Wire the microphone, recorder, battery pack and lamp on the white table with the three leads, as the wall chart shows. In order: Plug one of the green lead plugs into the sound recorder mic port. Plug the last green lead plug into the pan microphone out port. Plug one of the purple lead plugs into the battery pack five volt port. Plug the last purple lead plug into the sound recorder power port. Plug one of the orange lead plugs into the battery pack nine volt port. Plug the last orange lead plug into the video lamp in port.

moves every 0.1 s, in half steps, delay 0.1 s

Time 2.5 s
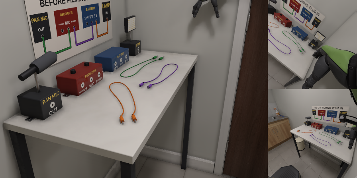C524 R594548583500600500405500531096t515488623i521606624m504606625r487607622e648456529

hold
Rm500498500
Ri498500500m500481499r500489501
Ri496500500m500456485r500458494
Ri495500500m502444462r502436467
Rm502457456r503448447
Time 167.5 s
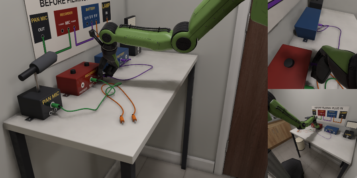C524 R462601501451586483548542577000t512540604i518559607m506546562r489543556e545552471

hold
hold
R494492500503494503500
R500492498505488503500
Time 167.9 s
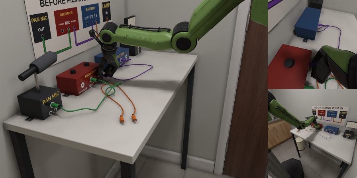C524 R462601501451585483547542578000t512540604i518559607m506546562r489543556e545553471

R504492499506484501500
R504494499506482500500
R502494500504488499500
R502496500502494499500
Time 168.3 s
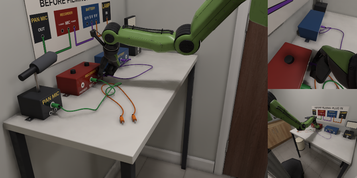C524 R463601501453586481539540583000t515539605i518559607m506546562r489543556e548554472

hold
hold
hold
hold
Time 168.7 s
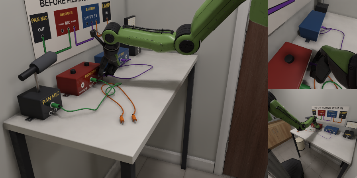C524 R463601501453586481538539584000t515539605i518558607m506546562r489543556e548554472

hold
R505496497t504516490i504482489
R509496496500502500500t503514492i503485491
R516498494t503512493i503486492
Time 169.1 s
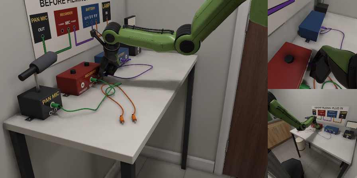C524 R464601501453586481539539584000t515538605i518558608m506546562r489543556e549555472

R520498493500502500500t503509495i502489494
R525500490500502500500t503505497i501493496m500500499
R526500488500502498500t502503499i501496498
R523498489t502503498
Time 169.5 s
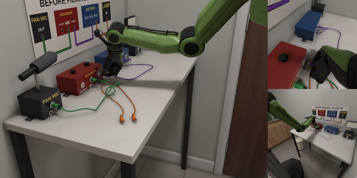C524 R469600499453587482540538583000t515537605i518558608m506546562r489543556e554557472

R517498492m500500501
hold
R502500499500500500500t501504498
Ri500497498
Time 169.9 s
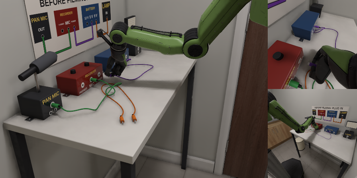C524 R471600498454587483540538583000t515536605i519558608m506546563r489543556e556558472

hold
hold
Rm500499501r500500501
hold
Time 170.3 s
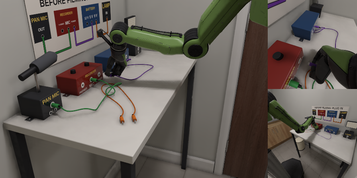C524 R471600498454587483540538583000t515536605i518559607m506545563r489543556e556558472

hold
R487502503498504500500t501507497i501494497
R475504508496508499500t502510495i502490495
R473504510496506499500
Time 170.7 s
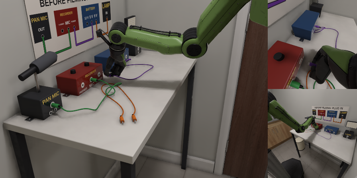C524 R468601499453587483543539582000t515537605i518558607m506545564r489543556e552557472

R477502509498504500500
R483500508t502510495m500500499r500500499
R488500505
R493500502500500500500
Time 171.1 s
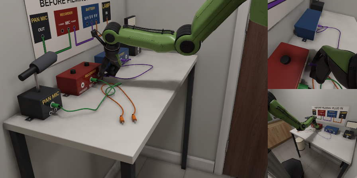C524 R464601500453587482544540580000t514537605i519558607m506545563r489543556e549554472

hold
hold
hold
hold
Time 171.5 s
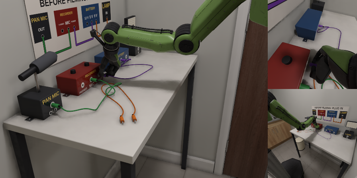C524 R464601500453587482544540580000t514537605i519558607m506545563r489543556e548554471

hold
hold
R500500502499508504500
R499500504498516508500
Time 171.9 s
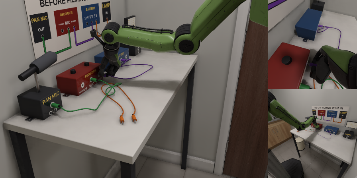C524 R464601501452586483545541579000t514537605i519558607m506545563r489543556e548554471

R497498503499514506500
R496498501
R492498500
R491498502500502502500
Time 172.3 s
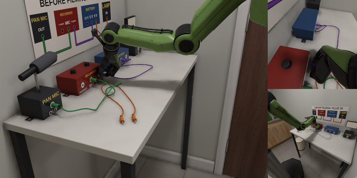C524 R463601501449585485549543576000t514537605i519558607m506545563r489543556e547554471

R491498502t504511494i502490495
R491498504t504513492i502488493
R489498503t505515491i503486492
R486496505500502502500t505517489i503484490
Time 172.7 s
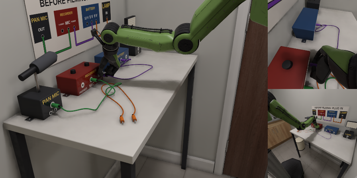C524 R462601501448584485550543575000t513538605i518558607m506545563r489543556e546553471

R484496504t506519488i504482489
R484496504498502500500t507520487i504480487
R482496506
R480496505500500502500
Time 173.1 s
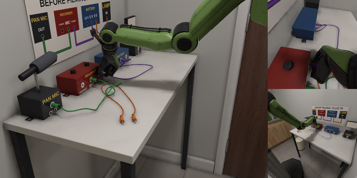C524 R462601502449585486552544574000t511539604i519558607m506545563r489543556e545552471

R480498507499500504500
R480498507
R478496507500500502500
R478494505
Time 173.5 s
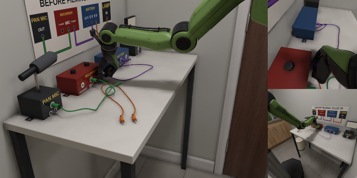C524 R461602502448584486552545573000t509540603i519558607m506545563r489543556e544552471

R481490503
R481488503
R480488505
R482488506
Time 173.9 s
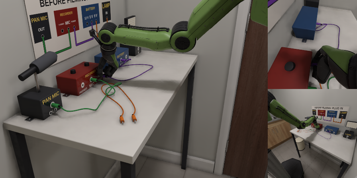C524 R461602502448584486553545572000t509541603i519558607m506545563r489543556e544551471

R482488508
R482490508
R482492508
Rt512519489i504478486
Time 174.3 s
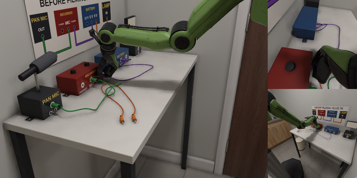C524 R461602502448584486552545573000t508541603i519558607m506545563r489543556e543551471

hold
R481488503
hold
hold
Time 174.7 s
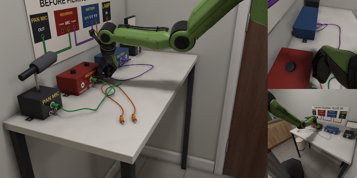C524 R460602503448584486552545573000t508542603i519558607m506545563r489543556e543551471

hold
R490488499503494503500
R497486495505488503500
R499486496506484501500
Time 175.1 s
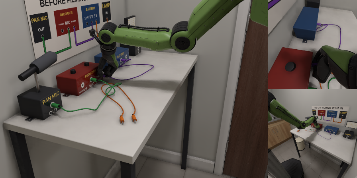C524 R461601502448584485550544574000t508542604i519558608m506545563r489543555e544552471

R501486496506484500500t512520487i505477484
R499488496504488499500
hold
hold
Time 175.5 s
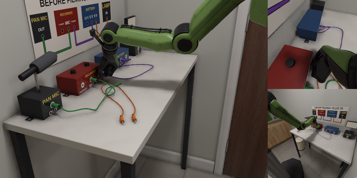C524 R461601502450585483544542580000t510540605i518558609m506545563r489543555e546553472

hold
hold
hold
hold
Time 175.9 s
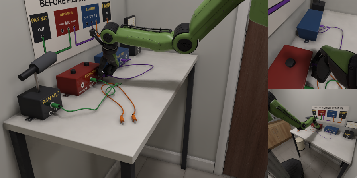C524 R461601502450585483544542580000t510540605i518558609m506545563r489543555e546553472

R499492498500506502500
R499492496497512503500
hold
R501494496500504502500
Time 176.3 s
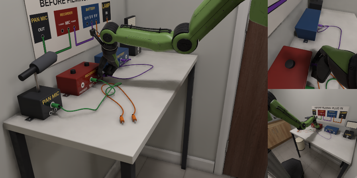C524 R461601502449584485548543576000t511540606i518558609m506545563r489543555e546553471

hold
hold
hold
hold
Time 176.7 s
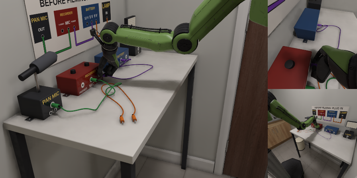C524 R461601502448584485548543576000t511540606i518558609m506545563r489543555e546553471

hold
R503492497502498500500t509518488i505480487m500501500
R507492496502496500500t508516490i504482489
R514496493502494499500t507514491i503484490
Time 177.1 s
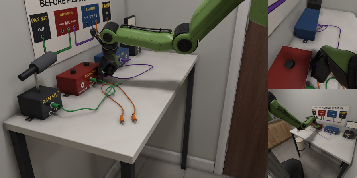C524 R462600501448584485548543577000t512539606i518558609m506545563r489543555e546553471

R518498492502494499500t506513492i503485491
R525498492502496499500t506511494i503487493
R527500490502498499500t505506497i500492496
R523498489502498499500t505505497i498494497
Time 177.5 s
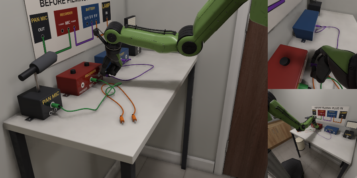C524 R466600500450585485546541579000t512539606i524556608m506545563r489543555e550555472

R517498490
R510498494i499495497
hold
hold
